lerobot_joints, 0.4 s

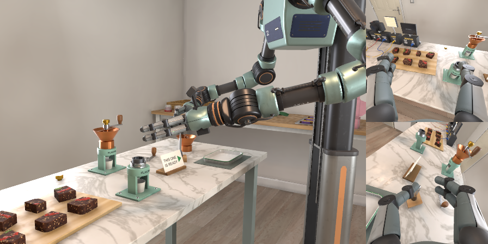R joints -9 37 80 105 -62 -31, 449 -300 173, 43 77 -47, 89 -27 37, 32, tips 0 -25 146, 12 23 147, -12 24 147. L joints -29 40 108 94 -4 30, 491 340 260, 92 -26 -29, -28 -96 -3, 126, tips 0 75 145, 12 -74 147, -12 -74 147. Torso joints 932. Base. Camera 406 1210 422, 2 -99 -16, -100 -3 1
{"right_j1.pos": -9.4, "right_j2.pos": 36.6, "right_j3.pos": 79.7, "right_j4.pos": 104.8, "right_j5.pos": -62.1, "right_j6.pos": -30.6, "right_grip.pos": 25, "right_thumb_x.pos": 0.0, "right_thumb_y.pos": -25.2, "right_thumb_z.pos": 145.5, "right_index_x.pos": 11.5, "right_index_y.pos": 23.4, "right_index_z.pos": 146.7, "right_middle_x.pos": -11.5, "right_middle_y.pos": 24.0, "right_middle_z.pos": 146.8, "left_j1.pos": -28.9, "left_j2.pos": 40.3, "left_j3.pos": 107.9, "left_j4.pos": 93.7, "left_j5.pos": -4.2, "left_j6.pos": 29.5, "left_grip.pos": 100, "left_thumb_x.pos": 0.0, "left_thumb_y.pos": 75.2, "left_thumb_z.pos": 145.4, "left_index_x.pos": 11.5, "left_index_y.pos": -74.1, "left_index_z.pos": 146.5, "left_middle_x.pos": -11.5, "left_middle_y.pos": -74.1, "left_middle_z.pos": 146.5, "t1.pos": 932.4, "forward.pos": 0.0, "left.pos": 0.0, "turn_left.pos": 0.0}

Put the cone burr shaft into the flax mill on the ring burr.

{"right_j1.pos": -18.4, "right_j2.pos": 31.5, "right_j3.pos": 67.7, "right_j4.pos": 135.1, "right_j5.pos": -58.4, "right_j6.pos": -43.2, "right_grip.pos": 26, "right_thumb_x.pos": 0.0, "right_thumb_y.pos": -25.5, "right_thumb_z.pos": 145.6, "right_index_x.pos": 11.5, "right_index_y.pos": 24.0, "right_index_z.pos": 146.8, "right_middle_x.pos": -11.5, "right_middle_y.pos": 24.3, "right_middle_z.pos": 146.9, "left_j1.pos": -28.8, "left_j2.pos": 40.2, "left_j3.pos": 107.7, "left_j4.pos": 93.8, "left_j5.pos": -4.3, "left_j6.pos": 29.5, "left_grip.pos": 100, "left_thumb_x.pos": 0.0, "left_thumb_y.pos": 75.2, "left_thumb_z.pos": 145.4, "left_index_x.pos": 11.5, "left_index_y.pos": -74.1, "left_index_z.pos": 146.5, "left_middle_x.pos": -11.5, "left_middle_y.pos": -74.1, "left_middle_z.pos": 146.5, "t1.pos": 932.4, "forward.pos": 0.0, "left.pos": 0.0, "turn_left.pos": 0.0}
